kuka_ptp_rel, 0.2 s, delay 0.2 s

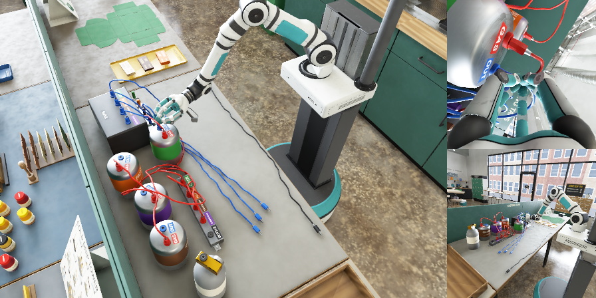R joints 22 50 104 -44 -61 44, 767 -120 224, 95 27 -16, 26 -39 88, 9, tips 0 -8 144, 5 0 142, 9 9 146, -7 13 146, -12 1 145. Torso joints 748. Base. Camera 1008 910 1285, -30 -56 -78, -88 47 0

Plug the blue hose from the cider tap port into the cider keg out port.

PTP_REL {A1 -0.82, A2 -1.30, A3 -0.70, A4 -3.30, A5 6.48, A6 3.23}
GRIP(6.6)
SET_ring({ring_x -0.9, ring_y 0.3, ring_z 1.3})
SET_little({little_x 0.0, little_y -1.4, little_z 0.6})
